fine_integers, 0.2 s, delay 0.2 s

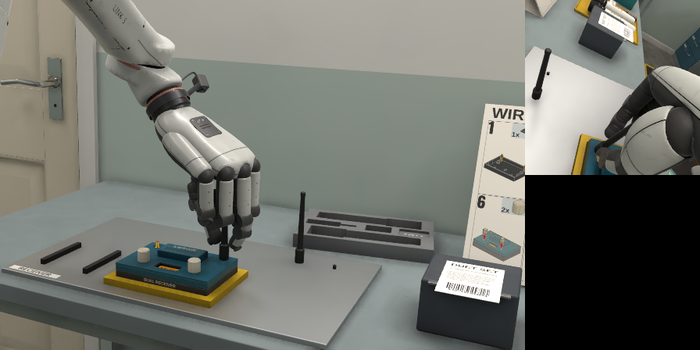R 573 -88 80, 6 -3 -100, -36 -93 1, 5, tips 21 47 177, 22 86 178, 9 61 106, -14 57 94, -30 55 84. Base. Camera -298 -369 396, 94 25 -24, 26 -96 4
57327,-8794,8029,30648,-5752,1093,511,2109,4711,17693,2230,8567,17811,870,6138,10574,-1392,5709,9379,-2988,5538,8440,0,0,0

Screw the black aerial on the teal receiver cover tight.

57255,-8893,8015,30729,7026,1138,505,2122,4722,17694,2183,8635,17808,861,6143,10590,-1410,5731,9327,-2949,5535,8461,-3,-4,2
